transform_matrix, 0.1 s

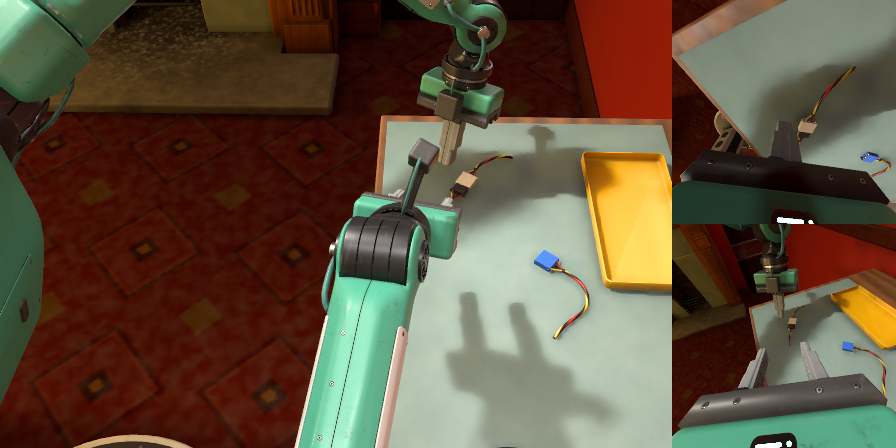R 544 290 151, 19 83 -53, 98 -21 1, 48. L 581 494 41, -14 -24 -96, 87 -50 0, 0. Camera 536 -306 789, -11 65 -75, 99 9 -6
right matrix: 0.106 0.977 0.187 0.544 0.519 -0.215 0.827 0.290 0.848 0.009 -0.530 0.151; gripper: 0.048
left matrix: 0.476 0.869 -0.138 0.581 0.833 -0.496 -0.245 0.494 -0.281 0.002 -0.960 0.041; gripper: 0.000

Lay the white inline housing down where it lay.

right matrix: 0.111 0.976 0.188 0.550 0.518 -0.219 0.827 0.286 0.848 0.006 -0.530 0.149
left matrix: 0.475 0.868 -0.148 0.587 0.833 -0.497 -0.242 0.490 -0.283 -0.008 -0.959 0.039
